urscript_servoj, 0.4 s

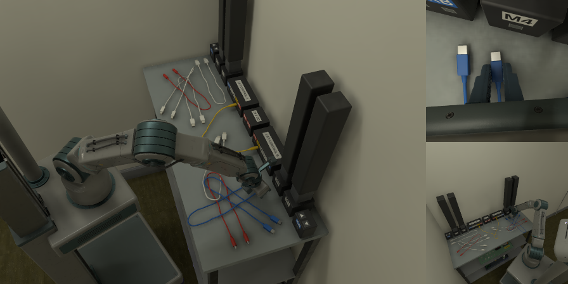R joints 62 47 32 103 -22 18 -23, 549 -323 18, 40 1 -92, 0 -100 -1, 15. Torso joints 545. Base. Camera -1 -788 1168, 37 50 -78, 81 -59 0
servoj([1.0898, 0.8287, 0.5569, 1.7900, -0.3843, 0.3221, -0.4039])
rq_move(221)
set_torso([0.545])
set_base([0.000, 0.000, 0.0000])

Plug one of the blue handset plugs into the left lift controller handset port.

servoj([1.0940, 0.8212, 0.5631, 1.7902, -0.3811, 0.3304, -0.4051])
rq_move(255)
set_base([0.000, 0.000, 0.0001])
